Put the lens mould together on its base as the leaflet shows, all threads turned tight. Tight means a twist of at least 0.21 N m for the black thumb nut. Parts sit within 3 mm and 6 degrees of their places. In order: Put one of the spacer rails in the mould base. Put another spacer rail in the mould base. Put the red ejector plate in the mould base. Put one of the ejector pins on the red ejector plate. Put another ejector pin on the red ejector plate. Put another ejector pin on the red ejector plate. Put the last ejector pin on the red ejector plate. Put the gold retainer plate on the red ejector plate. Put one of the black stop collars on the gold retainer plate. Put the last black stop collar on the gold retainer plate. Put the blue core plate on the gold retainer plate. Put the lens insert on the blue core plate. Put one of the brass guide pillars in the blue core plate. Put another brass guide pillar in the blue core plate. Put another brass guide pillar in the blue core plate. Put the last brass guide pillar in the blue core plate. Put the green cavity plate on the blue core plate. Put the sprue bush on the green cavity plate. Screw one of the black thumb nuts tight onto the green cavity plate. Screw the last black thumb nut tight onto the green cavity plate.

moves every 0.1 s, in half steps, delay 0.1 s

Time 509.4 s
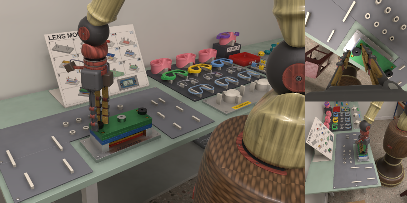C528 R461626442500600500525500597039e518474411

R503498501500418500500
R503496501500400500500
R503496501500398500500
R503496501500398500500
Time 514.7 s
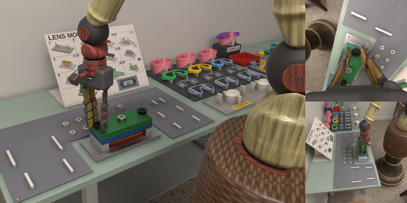C528 R460626442500600500419500558031e518474411

R504498500500562500500
R504498498500524500500
hold
hold
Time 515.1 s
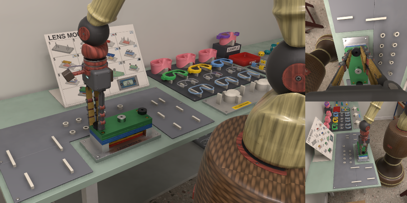C528 R461626442500600500445500583030e518474411

R502496499500502500516
hold
hold
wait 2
R503498501
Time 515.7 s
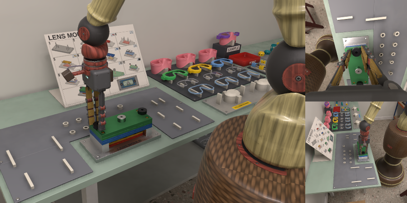C528 R461626442500600500445500584039e518474411

R503498501
hold
hold
hold
R503468501
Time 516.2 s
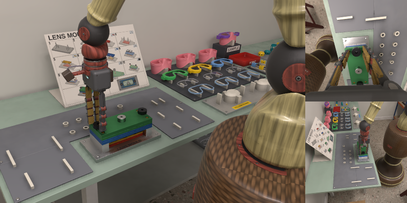C528 R461626442500600500446500584046e518474411

R504436503
R513412509
R523406515
R527416518
